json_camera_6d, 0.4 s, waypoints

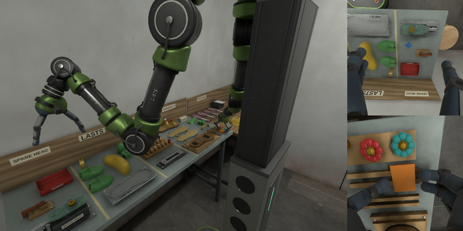R 408 130 1454, 2 93 37, 72 25 -65, 48, tips 0 -33 130, 12 32 131, -12 32 130. L -416 70 633, 2 93 37, -75 26 -61, 126, tips 0 75 145, 12 -74 147, -12 -74 147. Base. Camera 1504, -2 -93 -37
{"right": {"position": [0.408, 0.130, 1.454], "rotation": [0.698, -0.279, 0.659, 0.716, 0.249, -0.653], "gripper": 0.048, "thumb": [0.000, -0.033, 0.130], "index": [0.012, 0.032, 0.131], "middle": [-0.012, 0.032, 0.130]}, "left": {"position": [-0.416, 0.070, 0.633], "rotation": [0.663, 0.267, -0.699, -0.748, 0.261, -0.610], "gripper": 0.126, "thumb": [0.000, 0.075, 0.145], "index": [0.012, -0.074, 0.147], "middle": [-0.012, -0.074, 0.147]}, "base": [0.000, 0.000, 0.000]}

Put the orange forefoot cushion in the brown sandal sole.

{"right": {"position": [0.409, 0.133, 1.456], "rotation": [0.698, -0.282, 0.658, 0.716, 0.249, -0.653], "gripper": 0.041, "thumb": [0.000, -0.029, 0.130], "index": [0.012, 0.028, 0.131], "middle": [-0.012, 0.028, 0.130]}, "left": {"position": [-0.416, 0.070, 0.633], "rotation": [0.663, 0.268, -0.699, -0.748, 0.262, -0.610], "gripper": 0.126, "thumb": [0.000, 0.075, 0.145], "index": [0.012, -0.074, 0.147], "middle": [-0.012, -0.074, 0.147]}, "base": [0.000, 0.000, 0.000]}
